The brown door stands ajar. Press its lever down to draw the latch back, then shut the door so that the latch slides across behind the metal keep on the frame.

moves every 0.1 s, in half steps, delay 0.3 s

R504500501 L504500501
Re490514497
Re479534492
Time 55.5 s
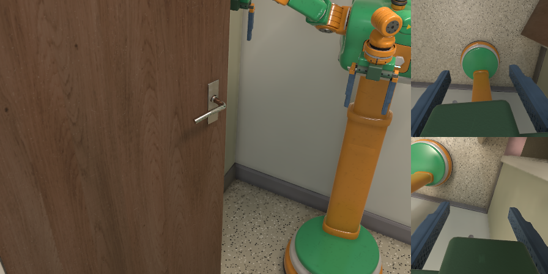C539 R526693618500600500407500536080e553635575 L602688510500600501406500535080e650637526

R503498503e475548493
Re473552499
Re474552503
R503498503e475554508
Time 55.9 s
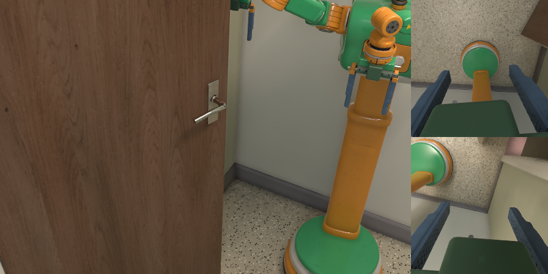C539 R526693618501600500407501536080e549641574 L602688510500600501406500535080e650638526

R506500500499506502480e484538504 L505500503
R510502494499514504500e500510492
R517502482500520508500e516492471
R525502467502528509500e529488452
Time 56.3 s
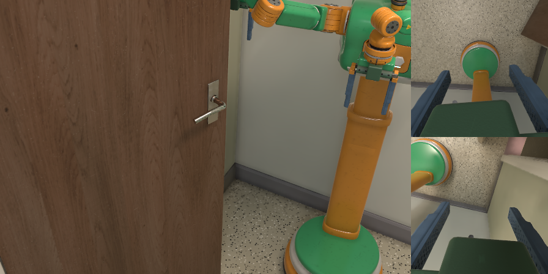C539 R526693618500600500407500537074e545651575 L602688510500600501406500535080e650637526

R531506454506532510500e542496437
R531508444507532512500e557502424
R529508439511532513500e574510418
R523508436513530514500e581532420
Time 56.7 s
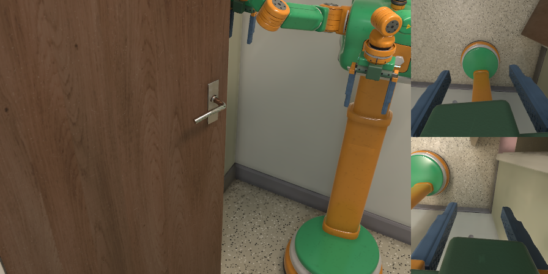C539 R530695611493600503416493554060e551650564 L602688510501600500406500535080e650638526

R517510436517528515500
R511510437518524517500
R503510435520520520500
R497510433522516520500e579586482
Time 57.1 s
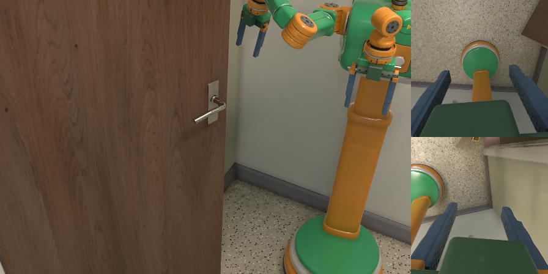C539 R535697597483597516432477570060e568658547 L602688510501600500406500535080e650637526

R491512433522512520500
R485514432523508523500e560576508
R479514432522502525500e540576519
R474514433522496525500e520570526
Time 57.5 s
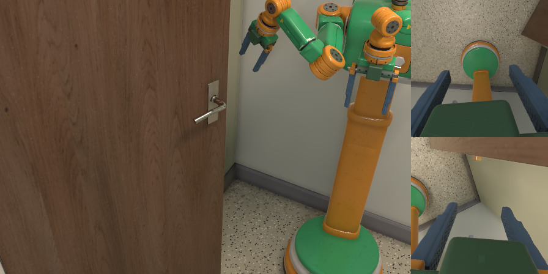C539 R534700580471588539448452571060e587676542 L602688510501600500406500535080e650638526

R471518432522492525500e505560528
R466520435520488526500e502546523
R461522438518484526500e501532519
R457522437516480525500e491528518
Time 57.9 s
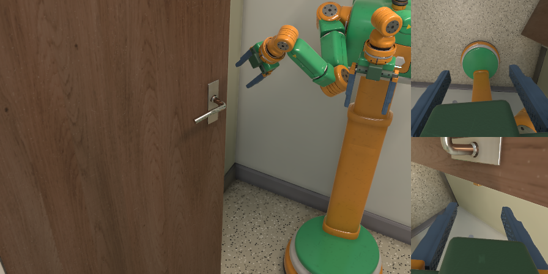C539 R529704568458574553457433560060e592692547 L602688510500600500406500535080e650637526

R454524440514478524500e484528521
R450528445512476526500e484526521
R453526452510474525500
R458522462508472523500
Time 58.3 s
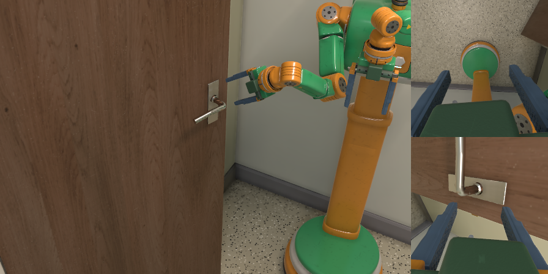C539 R520709555439556556465417544060e590699551 L602688510500600501406500535080e650637526

R468516473506474518500
R480508482504480516500
R492502490502486509500
R499500498
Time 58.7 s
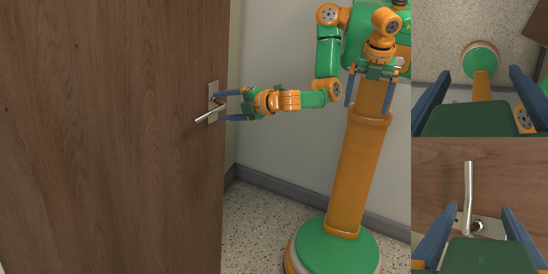C539 R510714547421540547472409532060e589704556 L602688510500600501406500535080e650637526

R502500501499498502500
R502500501
hold
hold
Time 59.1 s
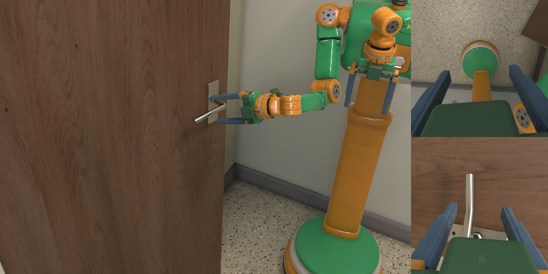C539 R509715545417537542475408530060e590706558 L602688510500600501406500535080e650637526

hold
hold
R505498503
R507496504
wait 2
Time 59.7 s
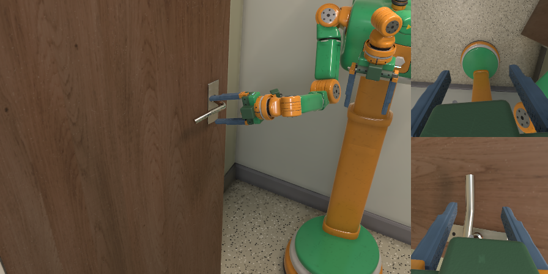C539 R509715545417536542475408530060e590706558 L602688510500600501406500535080e650637526

hold
R487516511
R470534519500500500478
R458540526
R451538528
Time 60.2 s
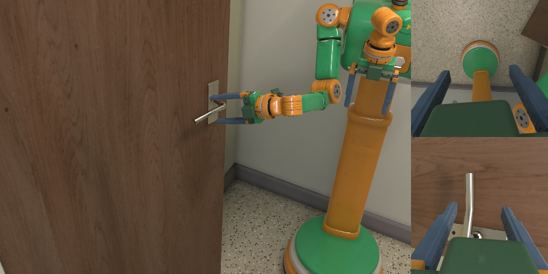C539 R509715546417536542475408530060e590706559 L602688510500600501406500535080e650637526

R460528525
R477516517
hold
hold
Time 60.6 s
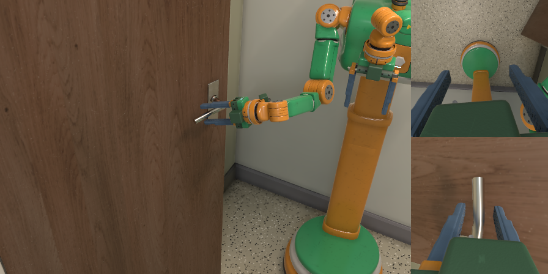C539 R499724551417536543475408529038e583708562 L602688510500600501406500535080e650637526

R504498501
R501498502500500500462
hold
hold
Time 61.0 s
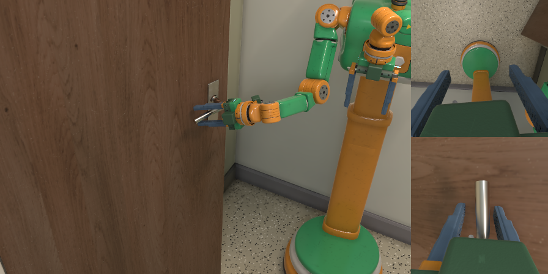C539 R497725552417536543475408529038e583708562 L602688510500600501406500535080e650637526

hold
R504506501501500498500
R506512502506500491500
R506520502515502483500
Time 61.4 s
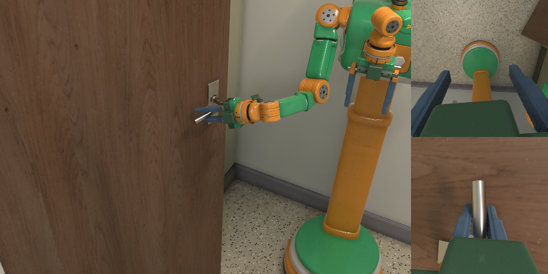C539 R497724552417537542474408529017e582708562 L602688510500600501406500535080e650637526

R507528504521502477500
R509532506524502473500
R510534509524502471500
R510534509524500473500
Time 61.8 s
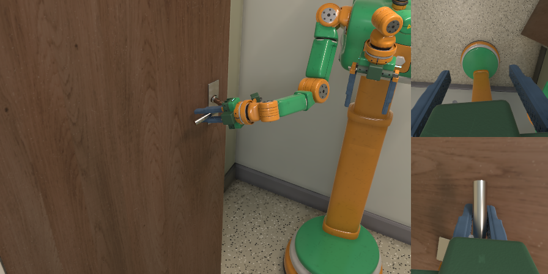C539 R497727553422542546464409520016e580706560 L603687510500600500406500535080e650638526

R511534511526500472500
R513534512526502472500
R513532514524502471500
R514532516524500471500
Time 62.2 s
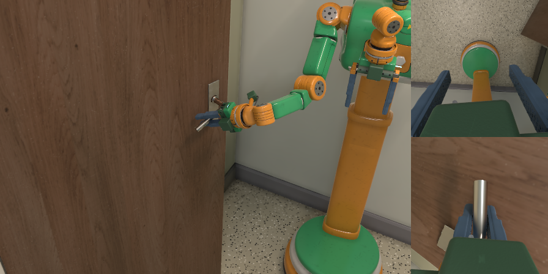C539 R499732554432548555444417504016e576701557 L603688510500600501406500535080e650638526

R509530521524498473500
R503528528521498477500
R486522538512496487500
R468518549505492495500
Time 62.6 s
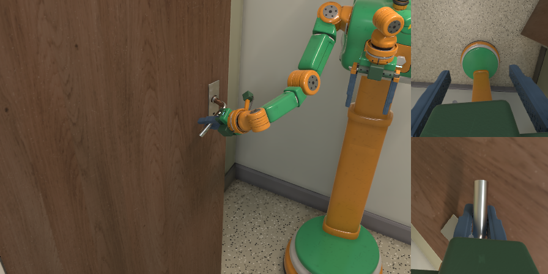C539 R502735556441551563430429491016e570695556 L603688510500600501406500535080e650638526

R454518564504488499500
R442516576504488499500e500544546
R437514580504488499500e489536549
R436514578504486501500
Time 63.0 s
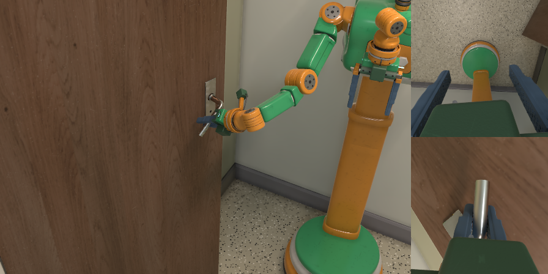C539 R496736564440551562426435482016e570700560 L604688510500600501406500535080e650638526

R435512572504486501500
R436512568504486501500
R435510565504486501500
R436510562504486501500
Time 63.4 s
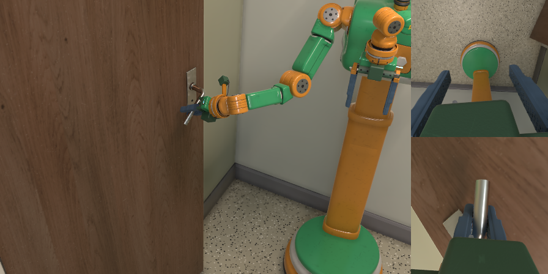C539 R481737579434552554428436474016e565705570 L603688510500600501406500535080e650638526

R444510553504488501500
R453510545501490502500
R466510534502492501500
R476510527502494501500
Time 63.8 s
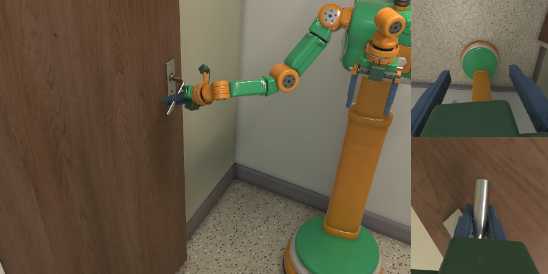C539 R468737589429552548431436466016e557703578 L603688509500600501406500535080e650637526

R486510521502496501500
R491510518
R493510517502498501500
R493510517502498501500
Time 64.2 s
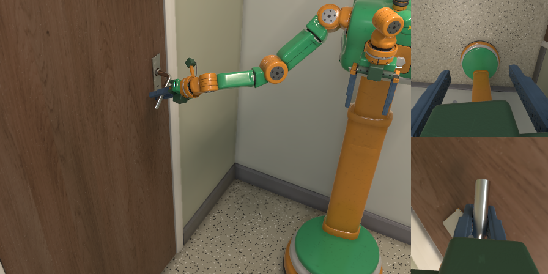C539 R459737595426551544433436462016e552699581 L603688509500600501406500535080e650637526

R491510516
hold
R493510519
hold
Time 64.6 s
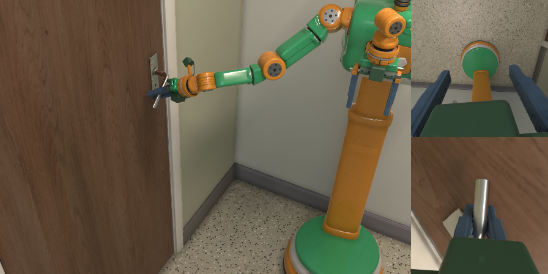C539 R458737595426551543434436461016e551697582 L604688509500600501406500535080e650637526

hold
R488506513491498504500
R485500508480498511500
R484494504473498516500
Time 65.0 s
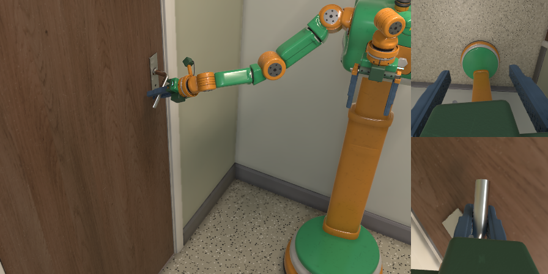C539 R458737595425551543434436461016e551698582 L603688509500600501406500535080e650637526

R484490504471498517500e516522510
R485488502468498518500
R486486505466498520500
R486484505466498520500
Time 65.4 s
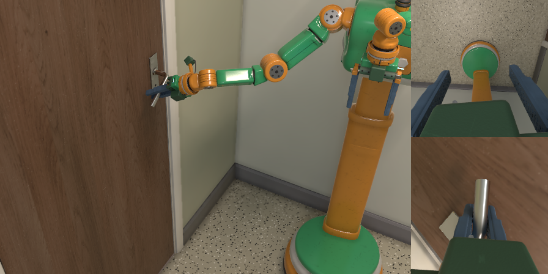C539 R457734593420550533441423474016e554701583 L603688509500600501406500535080e650637526

R488484507466498520500
R490482508468500518500
R491484510468500518500
R493486511473500516500
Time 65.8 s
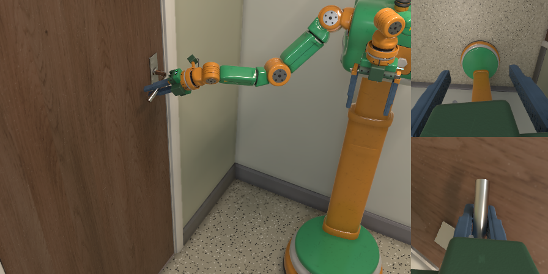C539 R455729590413545521453412496016e557705584 L603688509500600501406500535080e650637526

R495492511480500511500
R499496510488500507500
R504498509490502506500
R506498508
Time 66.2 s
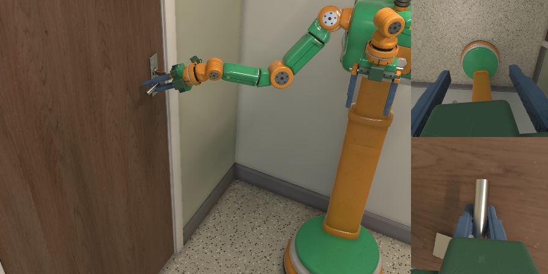C539 R455726589409540514462408512016e559707584 L603688509500600501406500535080e650637526

R511498505493504504500
L505500505
hold
hold
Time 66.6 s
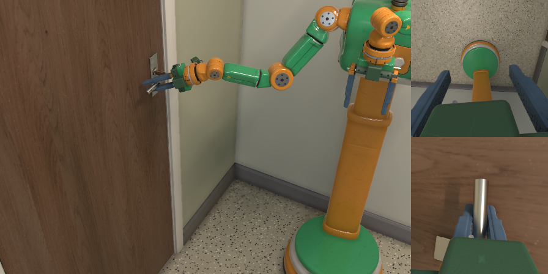C539 R455726589409539513463408514016e560708583 L602688510501600501406500535080e650637526

R509498506
R509498506495502505540
R507498506495502503540
R505496503495500503540
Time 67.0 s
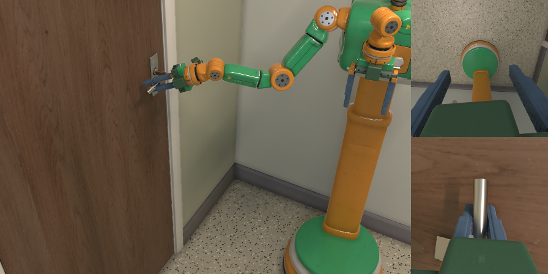C539 R455726589409538513463408515016e561708583 L602688510501600501406500535080e651637526

R509496498498500501530 L504502499
R518494496
R533486494
R552480493
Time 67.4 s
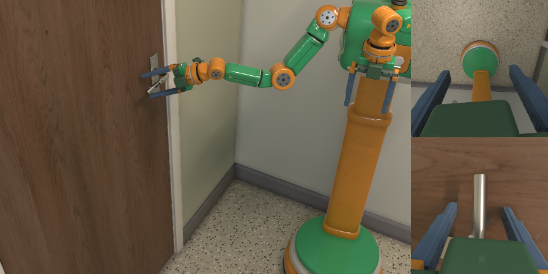C539 R456725590408538513465408517078e562709583 L602687510500600500406500535080e650638526

R575472489
R593468485e568526487
R594470482e568520487
R581474482
